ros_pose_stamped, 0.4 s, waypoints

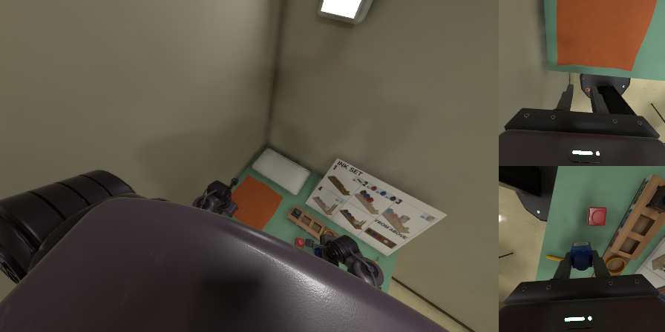R 281 -216 97, 0 0 -100, 97 24 0, 37. L 269 213 141, 0 0 -100, -20 -98 0, 32. Base. Camera 113 27 882, 47 22 -85, 42 -91 0
right_pose: {position: {x: 0.2811, y: -0.2161, z: 0.0971}, orientation: {x: -0.615, y: -0.788, z: 0.000, w: 0.002}}
right_gripper: {position: 0.0370}
left_pose: {position: {x: 0.2688, y: 0.2132, z: 0.1413}, orientation: {x: 0.995, y: -0.099, z: -0.001, w: 0.002}}
left_gripper: {position: 0.0318}
base: {forward: 0.0000, left: 0.0000, turn_left: 0.000}

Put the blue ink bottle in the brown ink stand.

right_pose: {position: {x: 0.3821, y: -0.1633, z: 0.1094}, orientation: {x: -0.738, y: -0.675, z: 0.003, w: 0.001}}
right_gripper: {position: 0.0250}
left_pose: {position: {x: 0.2699, y: 0.2140, z: 0.1409}, orientation: {x: 0.995, y: -0.099, z: -0.001, w: 0.002}}
base: {forward: -0.0002, left: 0.0000, turn_left: 0.000}
